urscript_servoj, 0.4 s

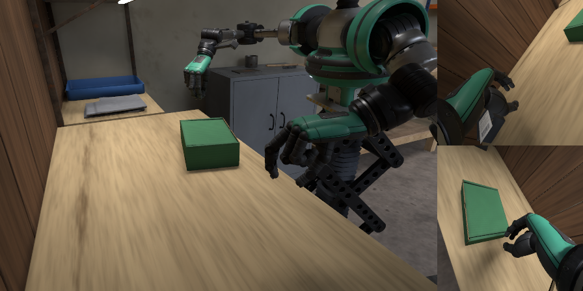R joints 91 54 -86 110 82 -53 8, 511 -90 998, 3 3 -100, 65 76 4, 12, tips 15 33 125, 23 60 125, 6 60 125, -10 40 66, -21 39 59. L joints -11 46 46 105 81 -68 -39, 446 520 1002, 37 -2 -93, -88 31 -35, 32, tips 15 -23 124, 24 -70 125, 6 -71 125, -10 -41 66, -21 -39 59. Torso joints 276. Base. Camera 643 912 1241, -18 -90 -40, -98 20 -1
servoj([1.5832, 0.9406, -1.4928, 1.9198, 1.4348, -0.9165, 0.1385]) # right
rq_move(224) # right
set_thumb([0.015, 0.033, 0.125]) # right
set_index([0.023, 0.060, 0.125]) # right
set_middle([0.006, 0.060, 0.125]) # right
set_ring([-0.010, 0.040, 0.066]) # right
set_little([-0.021, 0.039, 0.059]) # right
servoj([-0.1859, 0.8100, 0.8074, 1.8240, 1.4139, -1.1791, -0.6742]) # left
rq_move(169) # left
set_thumb([0.015, -0.023, 0.124]) # left
set_index([0.024, -0.070, 0.125]) # left
set_middle([0.006, -0.071, 0.125]) # left
set_ring([-0.010, -0.041, 0.066]) # left
set_little([-0.021, -0.039, 0.059]) # left
set_torso([0.276])
set_base([0.000, 0.000, 0.0000])

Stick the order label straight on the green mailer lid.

servoj([1.5827, 0.9399, -1.4927, 1.9178, 1.4352, -0.9157, 0.1367]) # right
rq_move(223) # right
set_middle([0.006, 0.061, 0.126]) # right
servoj([-0.1034, 0.7686, 0.8615, 1.6158, 1.3659, -1.0187, -0.7172]) # left
rq_move(170) # left
set_thumb([0.016, -0.023, 0.124]) # left
set_index([0.024, -0.071, 0.125]) # left
set_ring([-0.010, -0.041, 0.065]) # left
